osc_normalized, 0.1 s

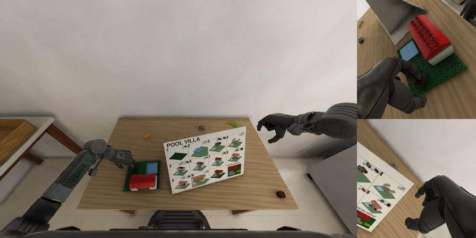R 369 -370 312, 0 0 -100, 97 26 0, 32, tips 15 15 125, 15 79 126, 6 44 75, -10 40 66, -22 39 59. L 331 293 47, -1 14 -99, -7 99 14, 36, tips 15 -21 124, 24 -72 125, 6 -72 125, -10 -41 66, -21 -39 60. Base. Head 0 47. Camera 70 -1 729, 68 0 -73, 0 -100 0

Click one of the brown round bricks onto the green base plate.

[-0.003, -0.002, 0.000, 0.000, 0.000, 0.000, 0.34, 0.000, 0.000, 0.000, 0.000, 0.000, 0.000, 0.000, 0.000, 0.000, 0.000, 0.000, 0.000, 0.000, 0.000, 0.000, -0.004, 0.000, -0.020, 0.000, 0.000, 0.000, 0.22, 0.000, 0.000, 0.000, 0.000, 0.000, 0.000, 0.000, 0.000, 0.000, 0.000, 0.000, 0.000, 0.000, 0.000, 0.000, 0.000, 0.000, 0.000, 0.000, 0.000]
